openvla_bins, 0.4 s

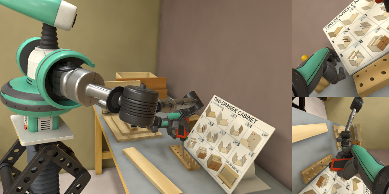R 146 139 1175, 31 70 64, -74 -25 63, 35, tips 3 16 123, 23 63 124, 5 68 124, -12 72 121, -29 66 109. L 185 191 1392, 59 72 37, -78 63 1, 10, tips 17 -29 106, 18 -65 108, 7 -44 74, -10 -40 66, -21 -39 60. Base. Camera 646, 5 -95 -30

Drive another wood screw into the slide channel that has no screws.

129 129 129 128 128 128 54 128 128 128 128 128 128 128 128 128 128 128 128 129 128 128 128 128 128 128 128 128 27 128 128 128 128 128 128 128 128 128 128 128 128 128 128 128 128 128 128
